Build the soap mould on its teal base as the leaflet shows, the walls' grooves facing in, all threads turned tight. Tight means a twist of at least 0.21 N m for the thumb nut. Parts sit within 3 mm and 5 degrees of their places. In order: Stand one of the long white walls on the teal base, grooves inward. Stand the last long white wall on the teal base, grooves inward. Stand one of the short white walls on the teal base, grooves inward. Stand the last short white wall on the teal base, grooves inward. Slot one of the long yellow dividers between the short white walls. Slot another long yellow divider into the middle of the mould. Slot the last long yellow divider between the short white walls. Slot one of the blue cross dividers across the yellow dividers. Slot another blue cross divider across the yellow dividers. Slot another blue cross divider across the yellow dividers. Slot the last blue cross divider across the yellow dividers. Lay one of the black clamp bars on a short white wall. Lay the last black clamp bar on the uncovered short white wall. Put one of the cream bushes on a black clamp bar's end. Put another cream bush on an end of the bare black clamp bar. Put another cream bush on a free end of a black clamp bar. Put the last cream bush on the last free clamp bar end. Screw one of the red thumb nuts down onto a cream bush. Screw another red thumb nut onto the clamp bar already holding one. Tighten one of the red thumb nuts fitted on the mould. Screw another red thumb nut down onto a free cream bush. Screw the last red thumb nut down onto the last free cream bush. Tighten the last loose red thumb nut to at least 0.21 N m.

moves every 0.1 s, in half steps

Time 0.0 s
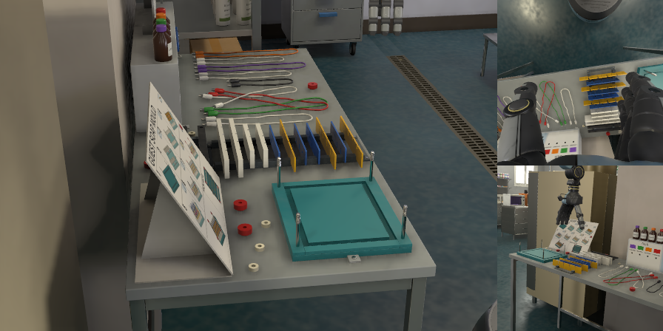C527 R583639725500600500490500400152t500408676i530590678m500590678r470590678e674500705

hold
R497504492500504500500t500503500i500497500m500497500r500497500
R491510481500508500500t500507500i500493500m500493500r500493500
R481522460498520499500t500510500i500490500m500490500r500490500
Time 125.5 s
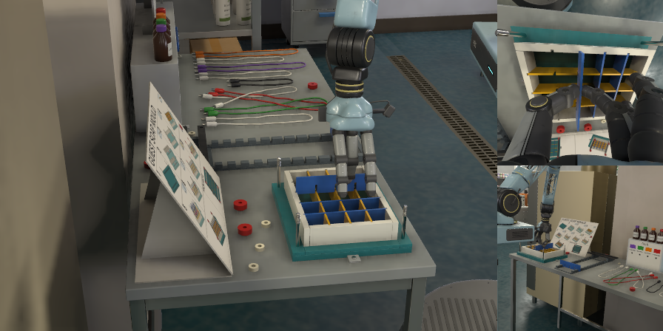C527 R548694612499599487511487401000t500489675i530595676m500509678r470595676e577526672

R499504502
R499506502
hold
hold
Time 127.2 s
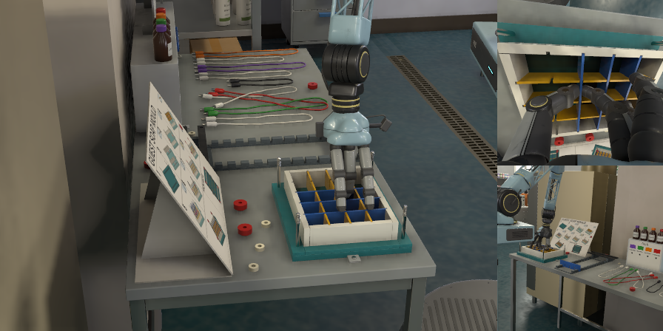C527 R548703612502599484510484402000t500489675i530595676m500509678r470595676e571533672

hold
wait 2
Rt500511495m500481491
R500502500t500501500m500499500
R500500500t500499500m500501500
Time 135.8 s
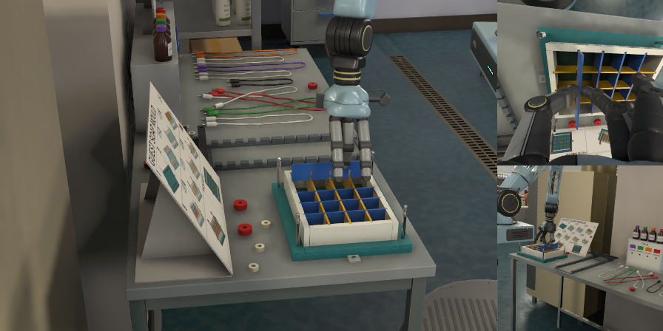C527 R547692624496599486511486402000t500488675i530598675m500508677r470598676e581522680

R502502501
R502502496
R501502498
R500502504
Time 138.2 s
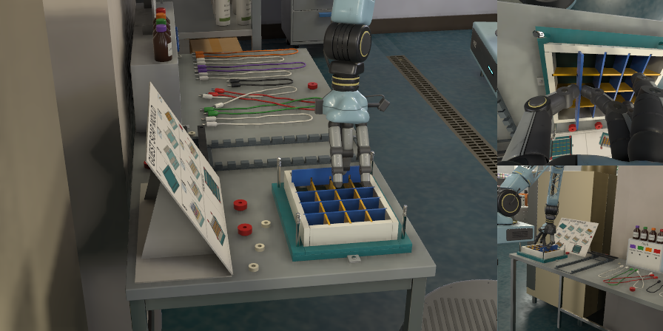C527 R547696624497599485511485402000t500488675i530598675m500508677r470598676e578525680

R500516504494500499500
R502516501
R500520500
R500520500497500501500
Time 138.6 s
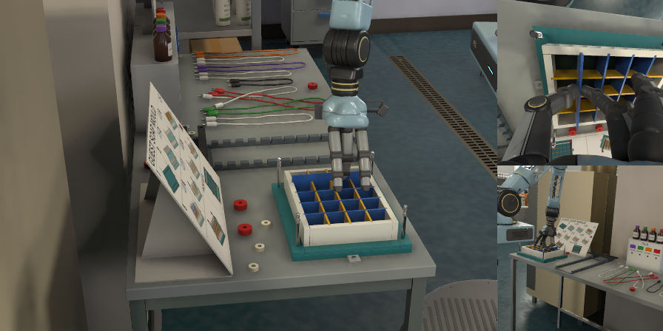C527 R547700624498598483511483402000t500488675i530598675m500508677r470598676e575527681

R500520500496500500500
R501518503
R502514501
R500510500
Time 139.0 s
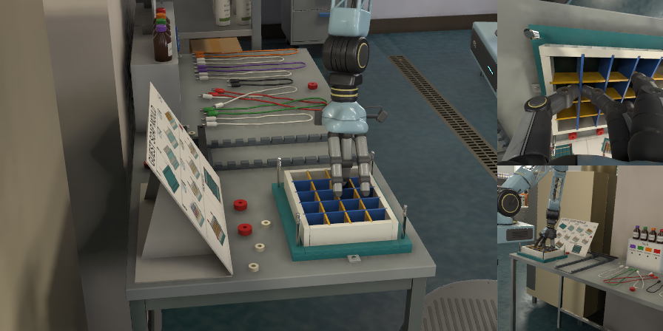C527 R547703624498598481511481402000t500488675i530598675m500508677r470598676e573530680

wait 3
R500502500
hold
hold
Rt500511495m500482492
R500500500t500501500m500499500
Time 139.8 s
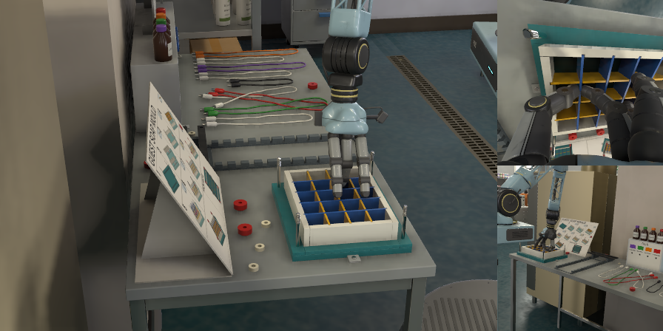C527 R547703625498598481511481402000t500488675i530598675m500509677r470598676e573530680

R500498500t500499500m500501500
hold
R500498500t500499499m500500499
hold
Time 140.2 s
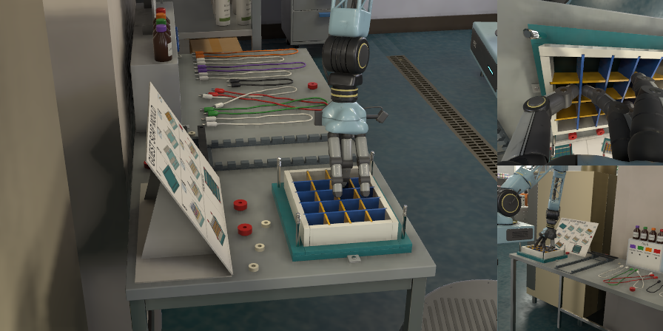C527 R547703625498598481511481402002t500486675i530598675m500511678r470598676e573530680

R500496500t500495500i500502499m500504500r500502499
R499494502t500489501i500514492m500510500r500514492
R499480502t500487501i500520487m500513500r500515491
R496466505500502500500t500492501i500518488m500509500r500513491
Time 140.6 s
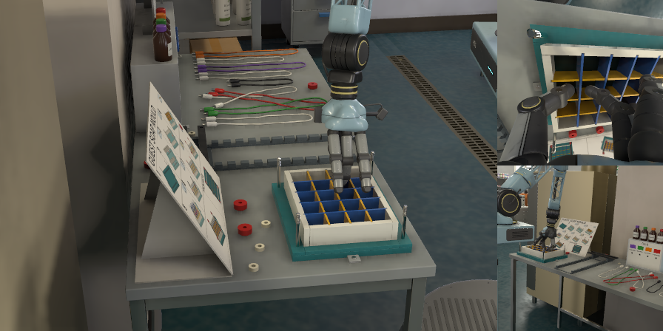C527 R547700625498598481511481402022t500476676i530613667m500521678r470610669e574529681

R484440515500508500500i500513490r500509493
R470426532501518498500i500508493r500511492
R444424553503534499500i500505495r500510492
R428438570504548497500i500503497r500507494
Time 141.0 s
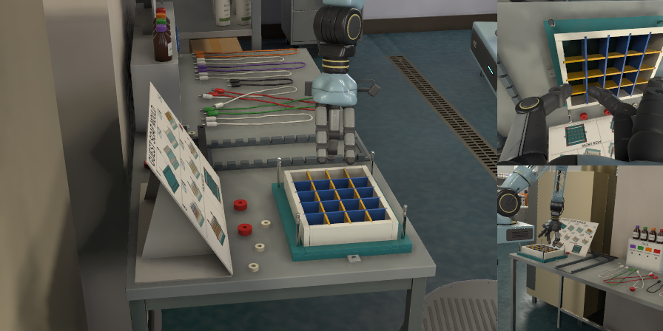C527 R539687632495598483495482402026t500474676i530620661m500523678r470622659e581521691

R414456579505554498500i500503497
R409472586504554495500i500503497r500502498e509496533
R406484588504552497500i500503497e495508531
R404492592504550497500i500503497
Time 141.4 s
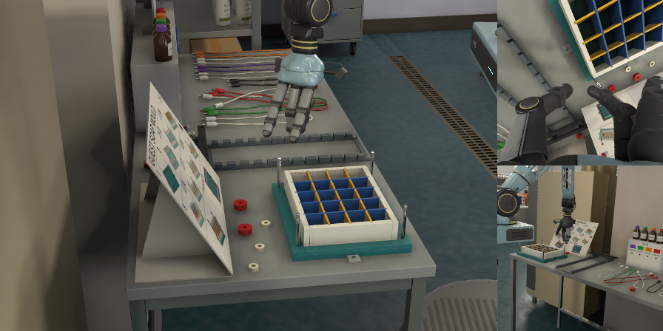C527 R521681650492599487459485410026t500474676i530619662m500524678r470624657e584520698

R405498590505552498500i500503497
R408500587504556495500i500503497
R407500587504556495500i500503497
R406500588504556497500
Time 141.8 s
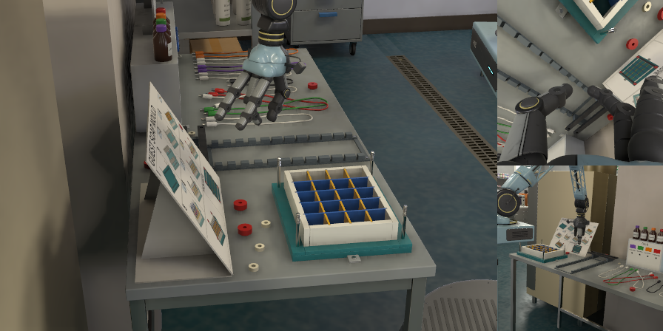C527 R502681668492599493428489432026t500474676i530616664m500524678r470625657e579524701

R401498584504554497500i500505496
R398500576504552497500
R390500561502552496500
R386506541502554496500i500505496
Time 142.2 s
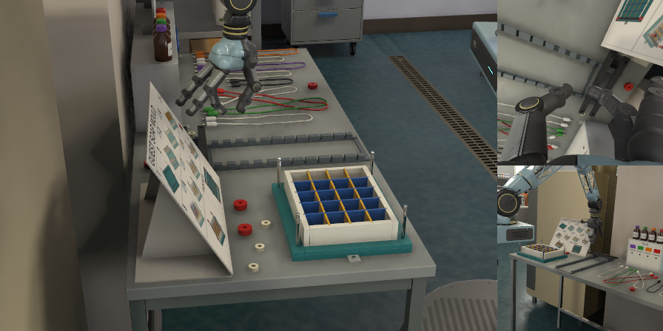C527 R482681682494600497407493463026t500474676i530621661m500524678r470625657e572533701

R390526517502552496500i500505496
R407552496502546496500
R438572491503528499500
R468576494501512503500
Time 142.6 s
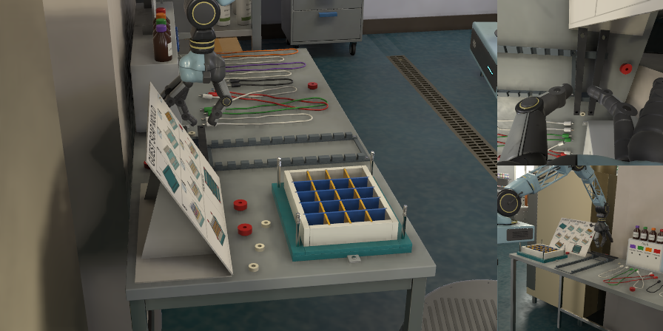C527 R465692683497600500401497489026t500474676i530624657m500524678r470625657e559549695

R490562498
R499542497
R501520498
R503508499
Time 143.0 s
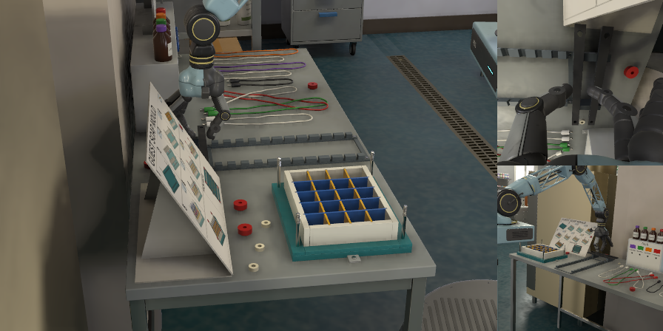C527 R464699683495600499401495490026t500474676i530625657m500524678r470625657e555555695

hold
hold
hold
R507516490
R511530485501500498500
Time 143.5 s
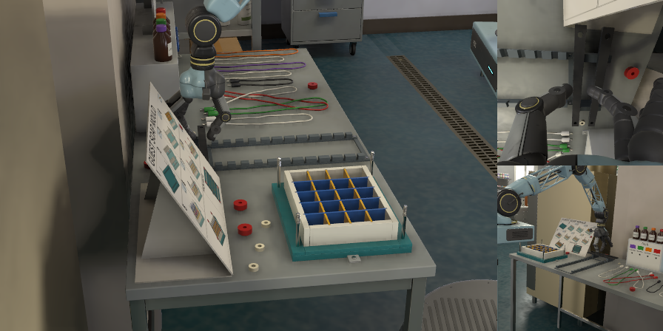C527 R465701682495600499401495489026t500474676i530625657m500524678r470625657e555555694

R511538485
R504530495
R502526501
R501522503
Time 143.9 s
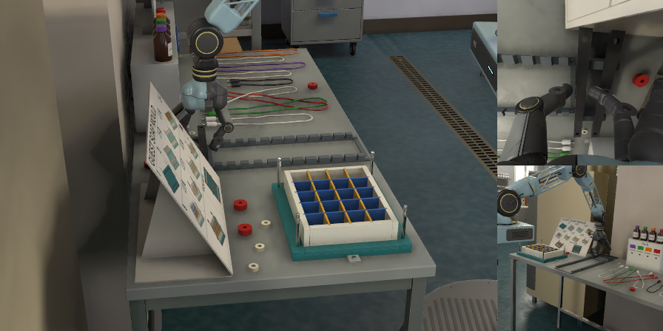C527 R466707681496600500401496489026t500474676i530625657m500524678r470625657e553559693

R500514500
R500506500
hold
hold
hold
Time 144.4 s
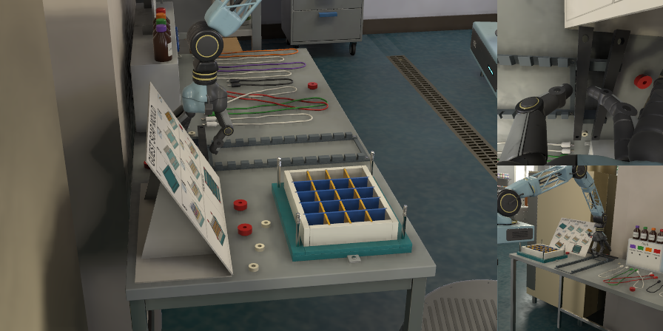C527 R466708681496600500401496489025t500474676i530625657m500523678r470625657e553560693

Rt500504500m500498501
Rt500505500m500496501
Rt500505500m500496500
Rt500505500m500494500
Rt500505500m500499500
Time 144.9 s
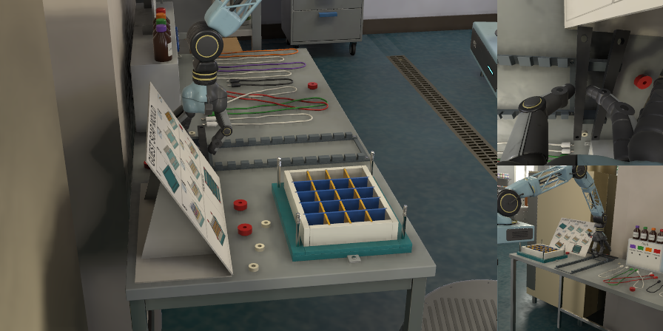C527 R466708680496600500401496489017t500479676i530625657m500520679r470625657e553560693

Rt500504499i500499500m500493498
Rt500512495i500495504m500480491r500495505
Rt500520491i500493506m500468484r500493506
R499498502t500522489i500492506m500465481r500493506
R501494503t500523489i500492506m500464481r500492506
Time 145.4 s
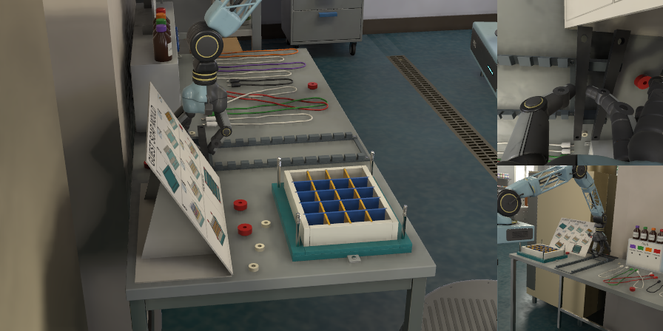C527 R466708681496600500401496489013t500481675i530618662m500518678r470619662e553560693

R499490506i500492506m500465482r500492506
R500482509t500522490i500492505r500492506
R499476511i500492505r500492505
R502470505i500492505m500464482r500492505
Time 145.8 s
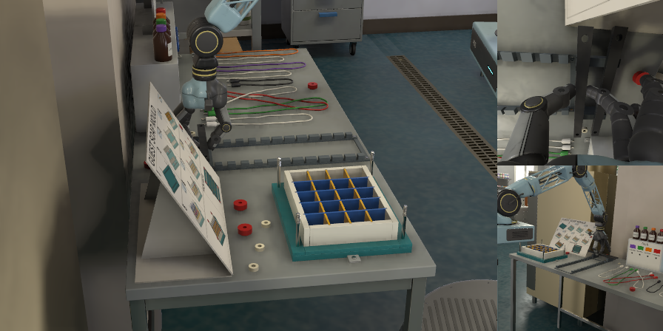C527 R466706682496600500401496489013t500482675i530609668m500518678r470611668e554558694

R508460497500504500500i500492505r500492505
R518444486500512500500i500492505r500492504
R536434475502528501500i500492504
R558436461502548501500e544426452
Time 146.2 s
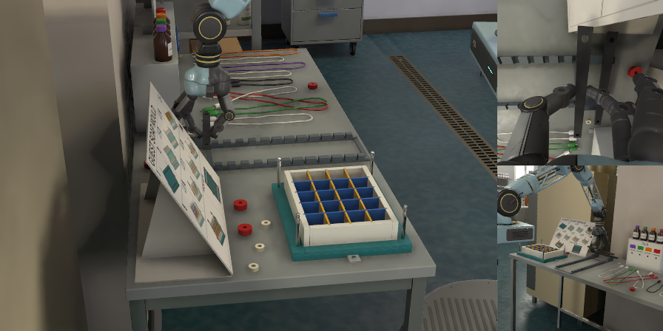C527 R470696680495600500400495498013t500482675i530599674m500518678r470600674e559549691

R577446448503564499500i500496502r500495502
R590460440501572498500
R599472436501570498500
R602484433504568497500
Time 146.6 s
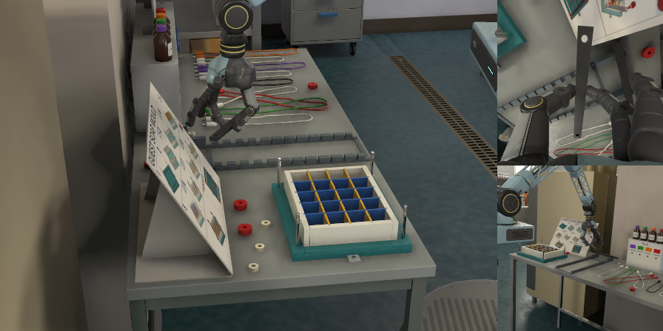C527 R486687669496600503410495543013t500482675i530595676m500518678r470595676e569535677

R606490430504564497500
R609496427502558496500
R612500426502554496500
R613502429502554496500
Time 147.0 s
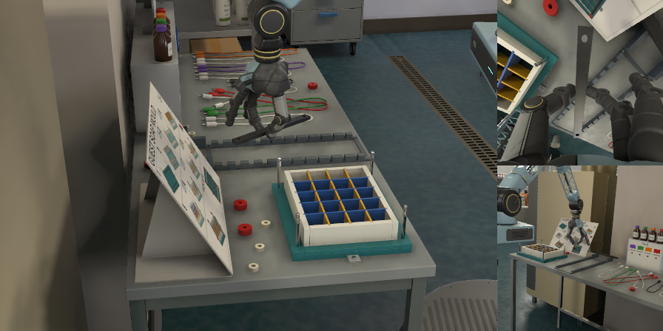C527 R508686655499600505436495576013t500482675i530595676m500518678r470595676e580526660

R608504429501554498500
R601504435501554498500
R585506445502552496500
R564508457500546496500
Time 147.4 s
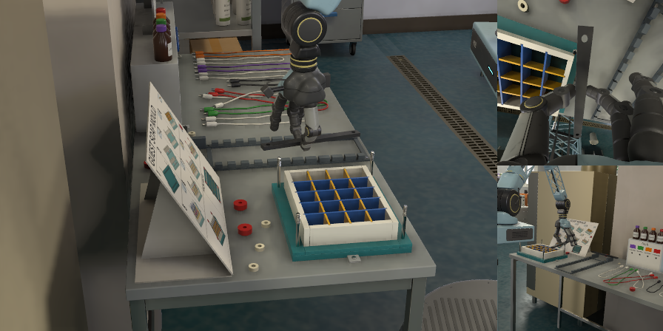C527 R528687642501600506469495595013t500482675i530595676m500518678r470595676e591522647

R542510471499536497500
R524510487501526498500
R509506495501516498500
R502502496
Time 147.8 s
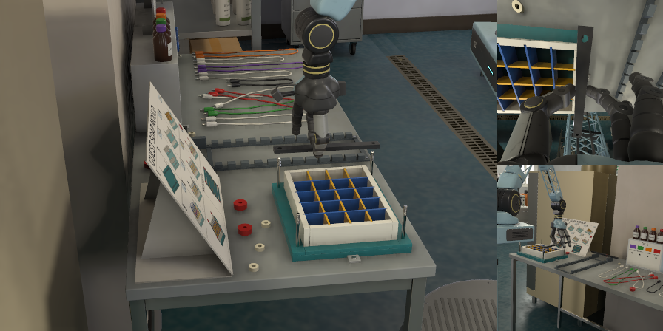C527 R534689638504600506489495599013t500482675i530595676m500518678r470595676e593522642

hold
hold
hold
hold
hold
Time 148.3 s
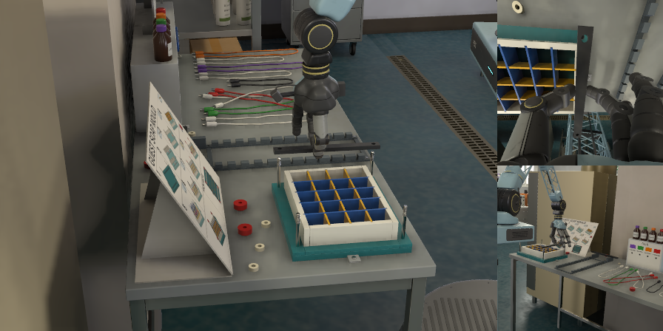C527 R534689637504600506489495599013t500482675i530595676m500518678r470595676e593522642

hold
R499506497
R498512495
R498512495
R499510497
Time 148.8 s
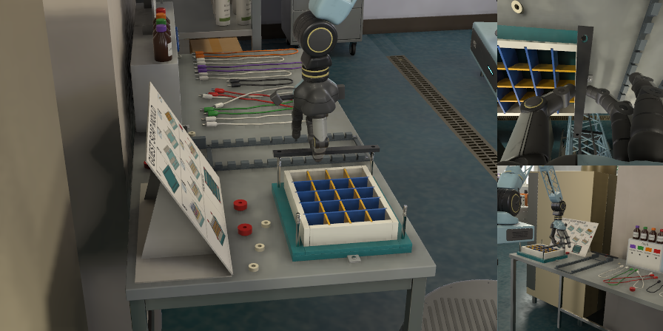C527 R533691637504600506489495599013t500482675i530595676m500518678r470595676e592523641

R502508501
R502508501498500499500
R500508500
R500508500
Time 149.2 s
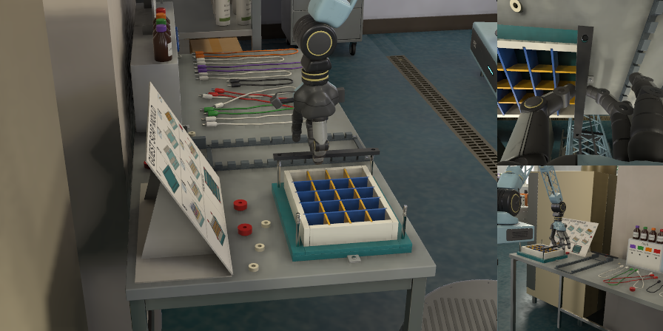C527 R534693636505600505489496599013t500482675i530595676m500518678r470595676e590524641

R500506500
hold
hold
hold
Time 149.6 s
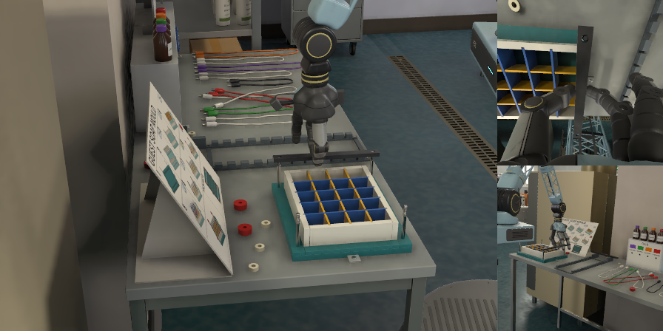C527 R533694636504600505489496599013t500482675i530595676m500518678r470595676e590525641

R500508500
R500518500503500499500
R500526500
R500526500
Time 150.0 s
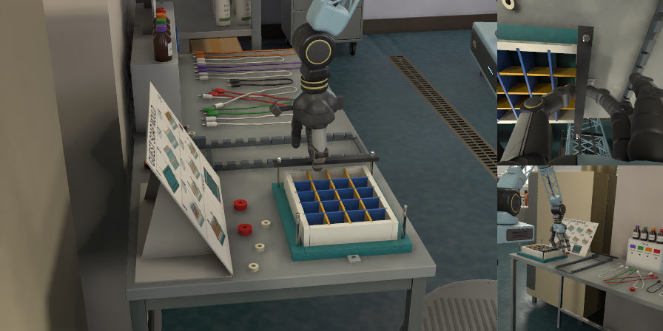C527 R533697636505600506489495599013t500482675i530595676m500518678r470595676e588527639

R501522503
R501516503
R500512500
R501508498
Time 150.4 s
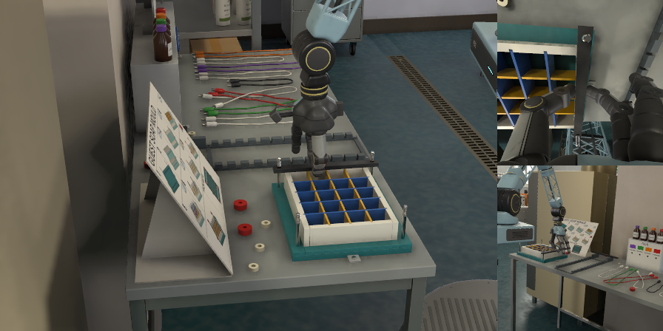C527 R533701637505600506489494599013t500482675i530595676m500518678r470595676e586530639

R500504500
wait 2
Rt500511496m500481493
Rt500499500m500499500
R500502500m500501500
R500500500
Rt500499500
R502498501m500500499
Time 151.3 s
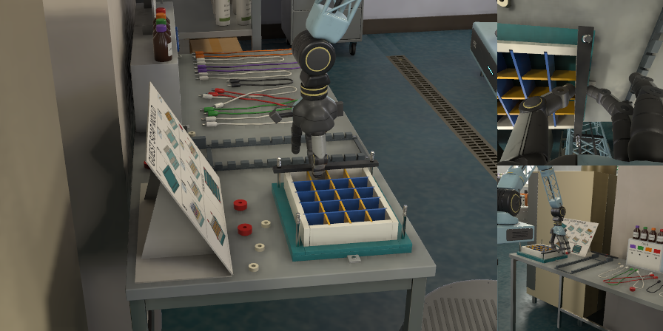C527 R533701636505600506489494599018t500480675i530595676m500521678r470595676e586530638

R502496501t500496500m500503500
R500492500t500496500m500503500
R500480500
R497466501i500514492m500501500r500514493
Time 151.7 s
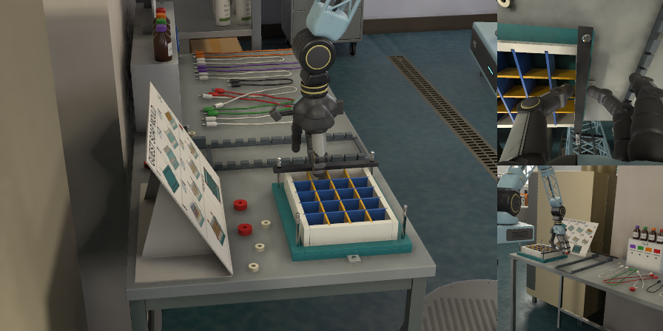C527 R533699636505600506489495599024t500476676i530595676m500523678r470595676e587529639

R487444509499492502500t500499500i500522487r500520489
R469428519499482502500t500499500i500523486r500522486
R437436537500466500500i500516489r500515489
R408458550500454500500i500509493r500511491
